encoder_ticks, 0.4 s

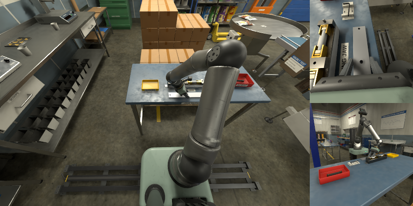R joints 20 39 30 111 -69 66 -36, 520 -117 18, -1 -64 -77, -100 1 0, 50. Torso joints 491. Base. Camera 5 148 632, 58 -1 -81, -2 -100 0
2279,2496,2386,3309,1266,2794,1641,50,491,0,0,2048

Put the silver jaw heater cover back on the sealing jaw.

2287,2459,2398,3292,1302,2816,1590,40,491,0,0,2048
